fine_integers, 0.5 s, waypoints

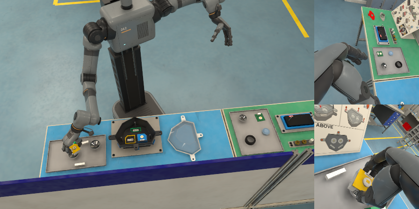R 470 -579 961, 1 -2 -100, 15 -99 2, 40, tips 17 20 123, 26 76 124, 6 76 125, -14 43 56. L 452 371 1288, 56 -50 -66, -29 -87 41, 96, tips 17 13 122, 29 -106 123, 6 -107 125, -18 -107 121. Base. Camera 1273 -472 2322, -50 26 -82, 49 87 -2
46970,-57937,96068,31113,2394,94,3978,1661,2011,12339,2623,7639,12445,560,7641,12452,-1356,4283,5630,45224,37091,128819,24736,-1872,8927,9600,1685,1263,12196,2906,-10596,12349,560,-10688,12459,-1799,-10703,12099,0,0,0

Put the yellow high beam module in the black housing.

50886,-39759,98975,29043,11561,106,2554,1976,5023,11419,2433,5841,12048,560,5977,11936,-1337,4293,5632,45194,37118,128818,24727,-1875,8935,9600,1683,1262,12196,2906,-10594,12350,560,-10686,12460,-1799,-10705,12098,1,0,0
